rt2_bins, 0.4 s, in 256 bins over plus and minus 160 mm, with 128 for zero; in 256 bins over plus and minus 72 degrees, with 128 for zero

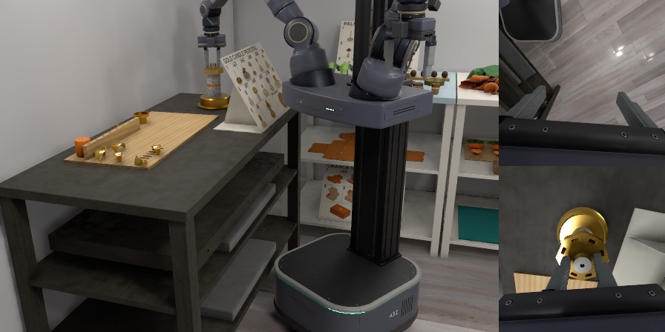R 146 -650 182, 0 0 -100, -73 68 0, 36. L 311 439 328, 0 0 -100, 9 100 0, 110. Base. Camera 1411 1241 581, -57 -74 -35, -79 61 -3

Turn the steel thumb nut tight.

0 128 128 128 128 128 128 255 128 128 128 128 128 128 0 128 128 128
